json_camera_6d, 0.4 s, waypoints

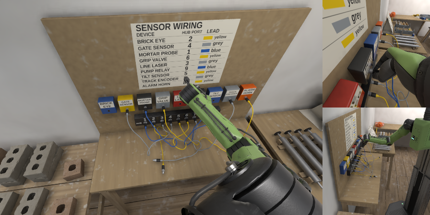R 199 -19 800, -10 25 96, 100 1 10, 1, tips 13 36 124, 16 59 125, 6 45 63, -10 44 55. Base. Head -34 46. Camera 1625, 0 -70 -72
{"arm": {"position": [0.199, -0.019, 0.800], "rotation": [-0.012, -0.969, 0.249, 0.995, 0.013, 0.096], "gripper": 0.001, "thumb": [0.013, 0.036, 0.124], "index": [0.016, 0.059, 0.125], "middle": [0.006, 0.045, 0.063], "ring": [-0.010, 0.044, 0.055]}, "base": [0.000, 0.000, 0.000], "head": [-0.599, 0.800]}

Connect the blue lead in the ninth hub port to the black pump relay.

{"arm": {"position": [0.197, -0.022, 0.803], "rotation": [-0.017, -0.971, 0.240, 0.994, 0.008, 0.105], "gripper": 0.000, "thumb": [0.019, 0.071, 0.106], "index": [0.023, 0.024, 0.105], "middle": [0.006, 0.045, 0.063], "ring": [-0.010, 0.044, 0.056]}, "base": [0.000, 0.000, 0.000], "head": [-0.599, 0.800]}
